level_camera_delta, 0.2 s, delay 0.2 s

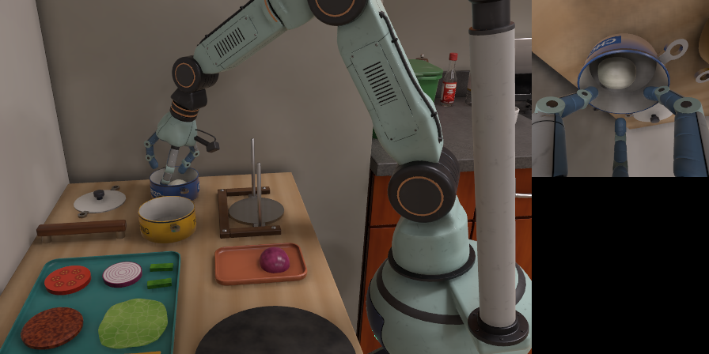R -236 451 1063, -36 92 14, -74 -19 -64, 63, tips 0 -44 146, 39 23 147, -25 15 144. Base. Camera 510, 0 40 91, 100 1 0

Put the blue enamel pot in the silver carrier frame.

R500493500500500500507t500501500i499499500m488506503
